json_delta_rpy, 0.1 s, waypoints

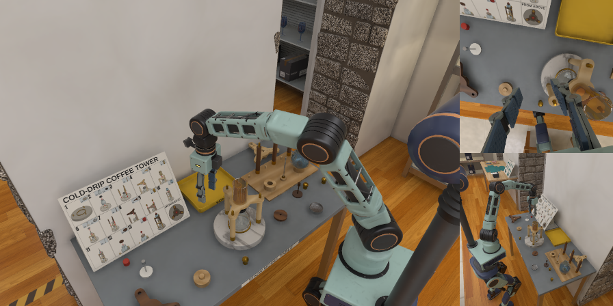R 556 82 1044, 3 0 -100, 9 -100 1, 57. Base. Camera 62 721 1846, 42 -66 -62, -85 -53 -1

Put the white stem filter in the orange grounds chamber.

{"arm": {"position": {"x": 25.4, "y": 42.2, "z": -24.7}, "rotation": {"roll": 0.5, "pitch": -1.5, "yaw": 4.0}, "grip": 0.40}, "base": {"forward": 0.1, "left": 0.0, "turn_left": 0.0}}
